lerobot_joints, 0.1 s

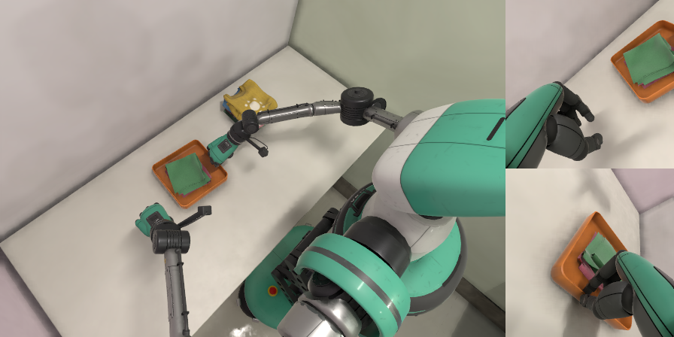R joints 68 19 -84 71 82 -42 -45, 539 53 37, 22 -1 -98, 7 100 0, 0, tips 16 41 124, 17 53 125, 6 45 63, -10 43 56, -22 42 51. L joints 33 92 -44 123 58 -42 41, 451 343 160, 3 -1 -100, -100 9 -3, 10, tips 15 -29 124, 15 -65 125, 7 -43 74, -10 -40 66, -22 -39 60. Torso joints 277. Base. Camera 158 403 992, 26 -39 -88, -72 -69 10
{"right_j1.pos": 67.6, "right_j2.pos": 19.1, "right_j3.pos": -84.2, "right_j4.pos": 71.1, "right_j5.pos": 82.0, "right_j6.pos": -41.8, "right_j7.pos": -45.3, "right_grip.pos": 0, "right_thumb_x.pos": 15.5, "right_thumb_y.pos": 41.3, "right_thumb_z.pos": 124.1, "right_index_x.pos": 16.5, "right_index_y.pos": 52.8, "right_index_z.pos": 125.5, "right_middle_x.pos": 6.3, "right_middle_y.pos": 44.7, "right_middle_z.pos": 62.8, "right_ring_x.pos": -10.0, "right_ring_y.pos": 43.1, "right_ring_z.pos": 55.8, "right_little_x.pos": -21.8, "right_little_y.pos": 41.9, "right_little_z.pos": 50.6, "left_j1.pos": 32.7, "left_j2.pos": 92.1, "left_j3.pos": -43.8, "left_j4.pos": 122.6, "left_j5.pos": 58.2, "left_j6.pos": -42.4, "left_j7.pos": 40.8, "left_grip.pos": 10, "left_thumb_x.pos": 15.2, "left_thumb_y.pos": -29.1, "left_thumb_z.pos": 124.3, "left_index_x.pos": 15.0, "left_index_y.pos": -64.7, "left_index_z.pos": 125.4, "left_middle_x.pos": 6.7, "left_middle_y.pos": -43.2, "left_middle_z.pos": 74.1, "left_ring_x.pos": -10.0, "left_ring_y.pos": -40.3, "left_ring_z.pos": 66.2, "left_little_x.pos": -21.5, "left_little_y.pos": -39.4, "left_little_z.pos": 59.6, "t1.pos": 277.3, "forward.pos": 0.0, "left.pos": 0.0, "turn_left.pos": 0.0}

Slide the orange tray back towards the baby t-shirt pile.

{"right_j1.pos": 67.3, "right_j2.pos": 22.7, "right_j3.pos": -85.5, "right_j4.pos": 77.7, "right_j5.pos": 79.1, "right_j6.pos": -41.1, "right_j7.pos": -41.0, "right_grip.pos": 0, "right_thumb_x.pos": 18.4, "right_thumb_y.pos": 71.1, "right_thumb_z.pos": 109.3, "right_index_x.pos": 22.3, "right_index_y.pos": 23.6, "right_index_z.pos": 109.7, "right_middle_x.pos": 6.3, "right_middle_y.pos": 44.7, "right_middle_z.pos": 62.6, "right_ring_x.pos": -10.1, "right_ring_y.pos": 43.3, "right_ring_z.pos": 55.7, "right_little_x.pos": -21.0, "right_little_y.pos": 41.1, "right_little_z.pos": 51.2, "left_j1.pos": 32.7, "left_j2.pos": 92.1, "left_j3.pos": -43.8, "left_j4.pos": 122.6, "left_j5.pos": 58.2, "left_j6.pos": -42.4, "left_j7.pos": 40.8, "left_grip.pos": 10, "left_thumb_x.pos": 15.1, "left_thumb_y.pos": -28.7, "left_thumb_z.pos": 123.9, "left_index_x.pos": 14.9, "left_index_y.pos": -64.8, "left_index_z.pos": 125.8, "left_middle_x.pos": 6.6, "left_middle_y.pos": -43.3, "left_middle_z.pos": 73.7, "left_ring_x.pos": -10.0, "left_ring_y.pos": -40.3, "left_ring_z.pos": 66.2, "left_little_x.pos": -21.3, "left_little_y.pos": -39.4, "left_little_z.pos": 59.7, "t1.pos": 277.0, "forward.pos": 0.0, "left.pos": 0.0, "turn_left.pos": 0.0}
